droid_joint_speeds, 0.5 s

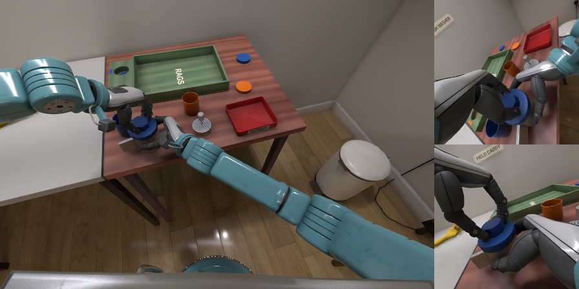R joints 39 -2 -62 80 0 -28 100, 494 212 43, 2 90 -44, 100 -2 0, 62, tips 15 9 125, 21 85 126, 4 87 125. L joints 89 62 -93 121 54 -54 45, 495 211 102, 0 0 -100, -91 42 0, 31, tips 20 -23 124, 20 -70 125, 3 -69 125. Torso joints 253. Camera 160 1 514, 55 1 -84, 2 -100 0

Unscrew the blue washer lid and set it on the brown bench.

[0.00, 0.00, 0.00, 0.01, 0.00, -0.01, 0.00, 0.51, 0.000, 0.000, 0.000, 0.000, 0.000, 0.000, 0.000, 0.000, 0.000, -0.11, -0.60, 0.16, -0.05, -0.31, -1.56, 2.00, 0.83, -0.005, 0.000, 0.000, 0.000, 0.000, 0.000, 0.000, 0.000, 0.000, -0.002]
